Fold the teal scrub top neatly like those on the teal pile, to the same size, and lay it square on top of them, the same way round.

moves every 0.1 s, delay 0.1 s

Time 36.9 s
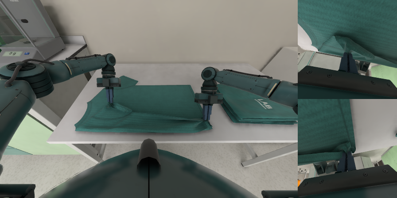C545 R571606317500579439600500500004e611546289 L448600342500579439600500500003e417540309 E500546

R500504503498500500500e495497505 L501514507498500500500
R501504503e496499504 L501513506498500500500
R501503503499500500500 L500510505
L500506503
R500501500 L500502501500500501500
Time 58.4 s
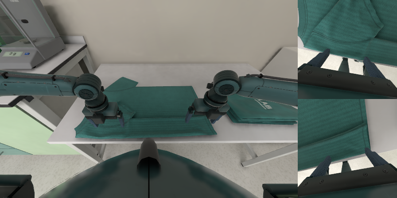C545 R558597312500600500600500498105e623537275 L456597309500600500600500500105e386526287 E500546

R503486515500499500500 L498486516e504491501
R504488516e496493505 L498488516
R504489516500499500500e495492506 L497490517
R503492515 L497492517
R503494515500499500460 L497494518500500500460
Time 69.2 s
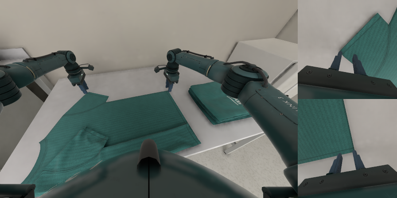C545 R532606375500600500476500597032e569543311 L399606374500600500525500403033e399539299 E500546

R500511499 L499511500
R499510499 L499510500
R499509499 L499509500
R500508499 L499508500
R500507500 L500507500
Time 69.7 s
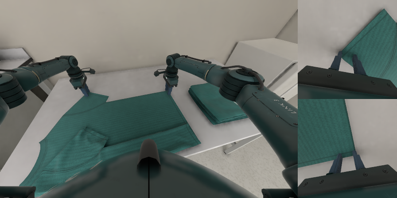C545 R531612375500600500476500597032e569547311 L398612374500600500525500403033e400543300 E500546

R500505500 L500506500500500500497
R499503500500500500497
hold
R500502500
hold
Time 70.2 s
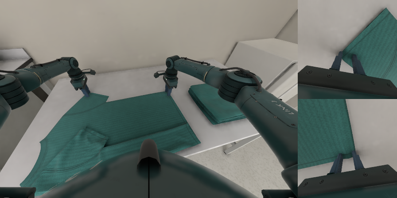C545 R531614375500600500476500597029e568547311 L398613374500600500525501403030e400543300 E500546

hold
L500505499499500500503
R500502500500500500503
hold
L500505499499500500497
R500502501500500500497
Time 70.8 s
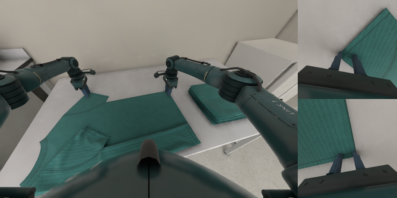C545 R531614375500600500476500597032e569547311 L398613374500600500525500403030e400543300 E500546

hold
L500504499
R500502500500500500497 L500503499499500500497
L500502499
hold
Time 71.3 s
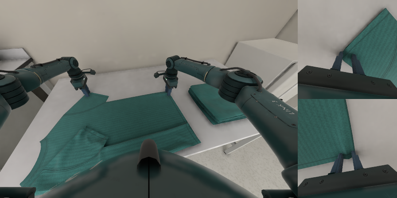C545 R531614375500600500476500597027e569547311 L398613374500600500525500403027e400543300 E500546

hold
R500502501500500500496 L499502499500500500495
hold
hold
hold
R500502500500500500495 L500503500499500500495
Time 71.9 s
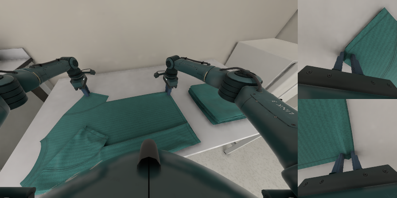C545 R531614375500600500476500597023e569547311 L398613374500600501525500403022e399543300 E500546

hold
L500502499
hold
hold
R500502500500500500495 L500503500500500500496
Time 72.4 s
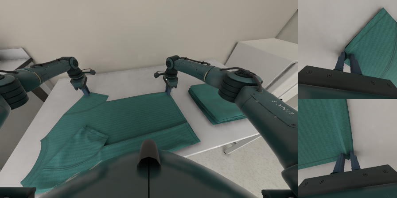C545 R531614375500600500476500597018e569547311 L398613374500600500525500403017e400543300 E500546

hold
hold
R500502501500500500495 L499502499499500500495
hold
R500502500
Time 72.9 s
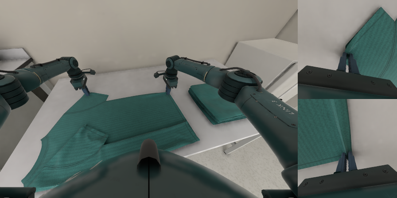C545 R531614375500600500476500597007e569547311 L398613374500600500525500403008e400543300 E500546

hold
hold
R500502500500500500495 L500503500500500500495
hold
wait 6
R500501500501500501500 L500496499501500500500
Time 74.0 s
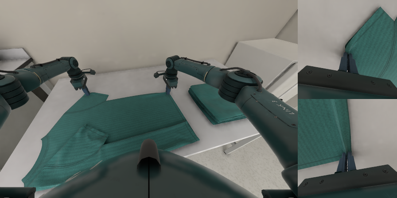C545 R531614375500600500476500597004e569547311 L398613374500600500525500403004e400543300 E500546

R500499500502500501500 L500490498
R501497500503500501500 L500485497502500501500
R501495500504500501500 L501482497503500501500e487484492
R500494499504500501500 L501481495503500501500e486484490
R501494499504500501500 L501480494503500501500
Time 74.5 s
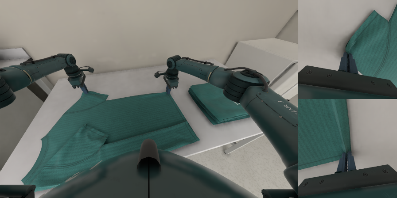C545 R531612374499600505476494597004e574546310 L398606373499600504525504403003e393537295 E500546

R501494499504500501500 L501479493503500501500
R501494499505500501500e513493497 L502477492503500501500
R500494498505500501500 L503477490503500501500
R501493497505500502500 L503478488503500501500
R502493497505500502500 L503477486504500501500
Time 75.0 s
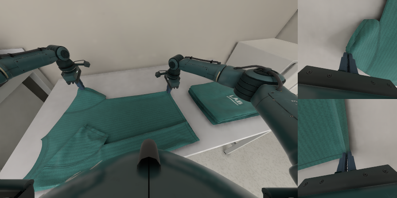C545 R532609373497599514476486596004e582544308 L400594368497599510525511404003e385531288 E500546

R501493496506500501500 L504477485504500501500
R501494496506500501500 L504478483504500501500
R502494495506500502500 L504479481504500501500
R502494495506500502500 L505480479504500501500
R502494494506500501500 L506482478504500501500
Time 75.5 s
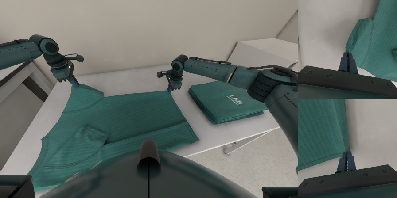C545 R533606371494597524476475594004e589543305 L402583359496598517524518405003e378528279 E500546

R502495494506500501500 L506484477504500501500
R502496494506500502500 L506485476504500501500
R502496494506500502500 L506487476504500501500
R502497493506500501500 L506489475504500502500
R502497493506500501500 L506491475504500501500
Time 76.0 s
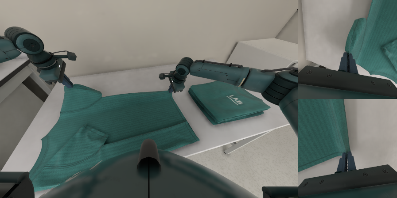C545 R534603368491593535477464590004e596542301 L405575347494597525524526407003e372528266 E500546

R502498494506500502500 L506493475504500501500
R502499494506500502500 L506495475504500501500
R502499493505500501500 L506497476504500501500
R502499493505500501500 L506498478503500501500
R501500494505500501500 L505499479503500501500
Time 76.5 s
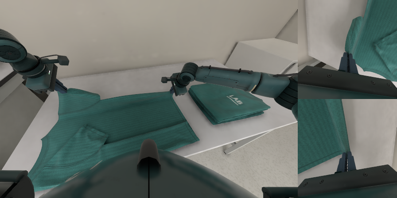C545 R535602364489589545479454586004e602542297 L408571333492594533523534409003e367530255 E500546

R501501495505500501500 L505501480503500501500
R501500495504500501500 L505502480503500501500
R502500495504500501500 L504502482502500501500
R502501496504500501500e506500495 L504503484502500501500
R501501496503499501500e505499496 L504504486502500500500
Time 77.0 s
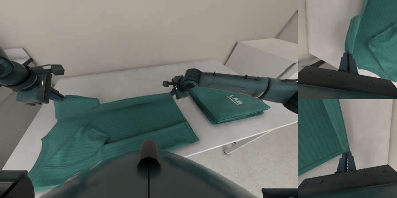C545 R536602361487584553480445581004e607544293 L411571321490592539522540411003e365534245 E500546

R501500497503500501500e505500496 L503503488502500500500
L502501493
hold
R500501500
hold
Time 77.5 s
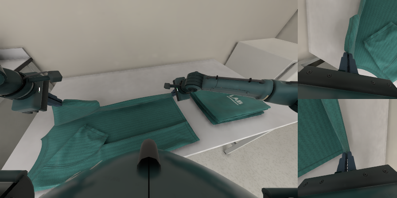C545 R536602360486582556480442579004e608543292 L413572317490591541523542412003e365535242 E500546

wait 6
R500500501 L500500501
R501500502 L501500502 B498501500
R502500503 L502500503 B497502500
R503499503 L502500503 B496503500
R504500505 L503500505 B495503500
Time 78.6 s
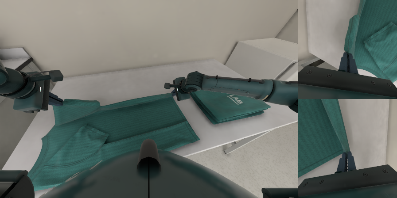C545 R536602360486582556480442579004e608543292 L413572317490591541523542412003e365535243 E500546

R505500506 L504500506 B494504500
R506500506 L506500506 B494505501
R506500507 L506500508 B493506501
R506500509 L506500509e503492511 B491507500
R507499509 L507500509 B490507500
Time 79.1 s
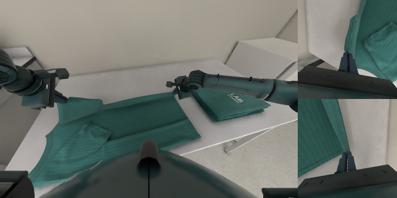C545 R539602363486582556480443579004e609543292 L416572321490591541523542412003e366533248 E500546

R508499510 L508499510 B490507500
R509500511 L509500511500501500500 B489508501
R509500512 L509500512 B488509501
R509499511 L509500512 B488509500
R510500512 L509499513 B488509500
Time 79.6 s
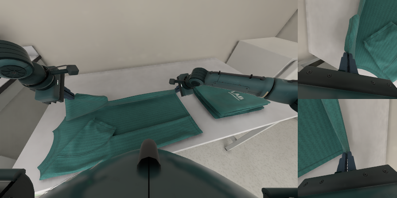C545 R543602369486582556480443579004e609543292 L420572327490591541522542412003e368529256 E500546

R510500513 L510499513 B487510501
R510500512 L510500513 B487510501
R510500512 L510500513 B487510500
R510500513 L510500513 B487509500
R510500513 L510500513 B486509501
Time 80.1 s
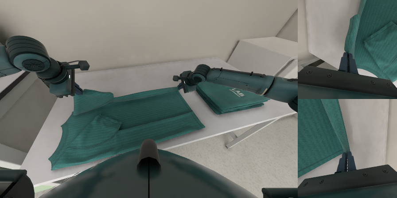C545 R549602376486582556480442579004e608543292 L426572334490591541522542412003e371526265 E500546

R510500512 L510500513 B487510501
R510500512 L509500513 B487510500
R510500512 L509500512 B488509500
R510500511 L509500511 B488509501
R509500511 L509500511 B489508501
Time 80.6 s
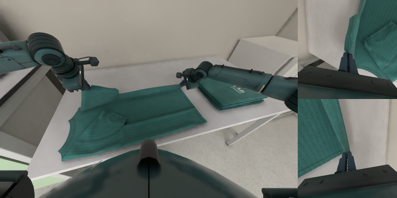C545 R555602384486582556480442579004e606544293 L431572341490591541522542412003e376524274 E500546

R507500510 L507500511 B490508500
R507500509 L508499510e507494509 B490507500
R507500509 L507500509 B491507500
R507500508 L506500508 B492506501
R506500507 L505500507 B493505501
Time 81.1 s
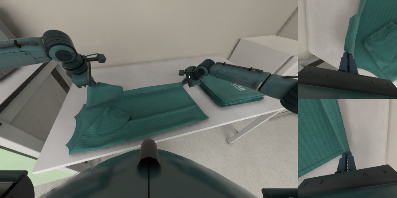C545 R559602389486582556480442579004e605544295 L435572346489591541522543412003e380522279 E500546

R505500506 L505500506 B493504500
R504500504500501500500 L504499505 B494504500
R503501503 L503500504 B496503500
R502500503 L502500503 B498502500
B498502500
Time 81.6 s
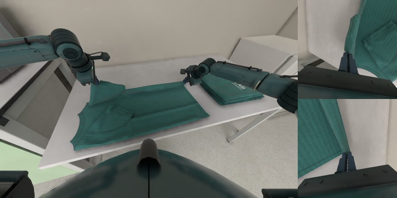C545 R562602392486582556481442579004e604544296 L438572350489591541522543412003e382522283 E500546

R500500501
L500500500
hold
hold
hold
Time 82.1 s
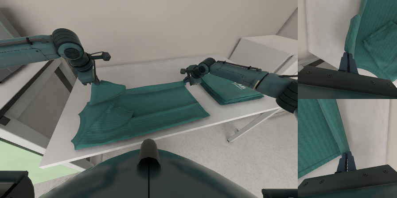C545 R561602392486582556481442579004e604544296 L438572350489590541522543412003e383522283 E500546

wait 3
L500500499
R500500499 L501502496
R500500499501500500500 L502504492501501500500
R501501498 L503505490502501500500
R501501497502500500500 L503506489502500500500
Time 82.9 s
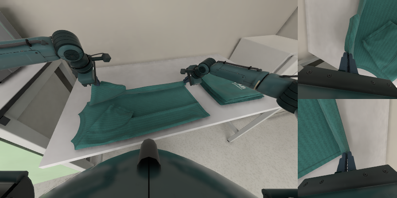C545 R562602392486581556481442579004e604544295 L439573348490590542521543412003e382522282 E500546

R501501497 L503508488502500500500
R501501497502500500500 L503509486502500501500
R501501498502500501500 L504510486502500501500
R501502497502500501500 L504510486503499501500
R501502497502500500500 L504512485503499500500
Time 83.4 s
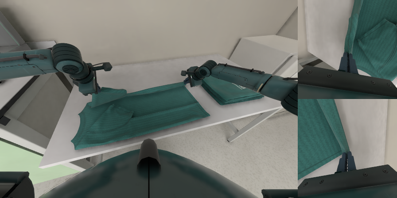C545 R562603390486580559481439577004e607545294 L440578341489588545520547414003e380524280 E500546

R501502497503500500500 L504513485503500500500
R501502497503500501500 L504514485503500501500
R501502497502500501500 L504515486503500501500
R501502497502500501500 L504516487503500501500
R501503497502500500500 L503516487503500501500
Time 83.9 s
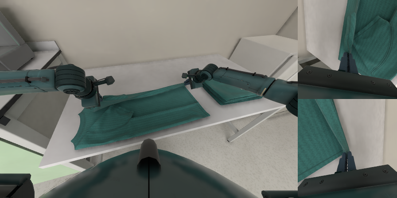C545 R562604388485577563482436574004e609546291 L443586332488585551520553417003e379529280 E500546

R502503497503500500500 L503517488503500501500e501504503
R501503497503500501500 L503518489503500500500
R501503498502500501500 L504517490503500500500
R501503498502500500500 L503517491502500501500
R501502498502500500500 L502516493502500501500
